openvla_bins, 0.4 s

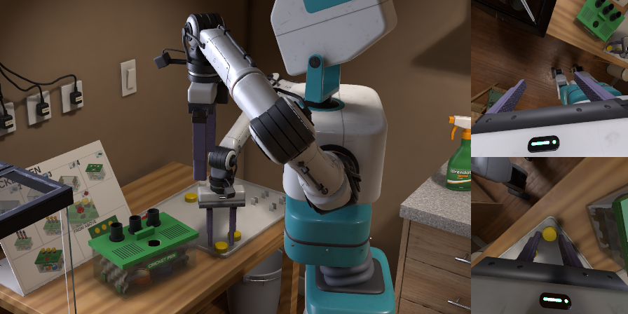R -42 240 2031, -2 92 40, -99 3 -13, 49. L -60 4 1398, -2 92 40, 9 -40 91, 128. Base. Camera 1063, 2 -92 -40

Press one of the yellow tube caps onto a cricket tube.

128 135 131 128 128 128 98 128 128 128 128 128 128 255 128 128 128
